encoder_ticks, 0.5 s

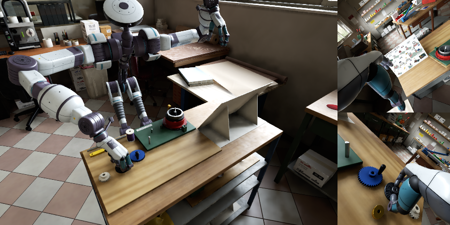R joints 133 57 -122 96 80 -30 22, 822 -315 17, 5 1 -100, 91 42 5, 16, tips 24 33 133, 26 84 135, 9 54 93. L joints 123 95 -49 123 96 -95 30, 477 483 423, 0 0 -100, -100 0 0, 119, tips 21 14 152, 30 -130 154, 6 -130 154. Torso joints 397. Base. Camera 1467 -424 746, -72 41 -56, 49 87 0
3563,2701,659,3142,2955,1707,2294,16,24,33,133,26,84,135,9,54,93,3452,3124,1495,3447,3144,967,2385,119,21,14,152,30,-130,154,6,-130,154,397,0,0,2048

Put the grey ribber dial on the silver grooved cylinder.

3563,2701,659,3142,2956,1707,2294,8,24,37,133,26,76,135,9,54,93,3452,3124,1495,3447,3144,967,2385,119,21,14,152,30,-130,154,6,-130,154,397,0,0,2048
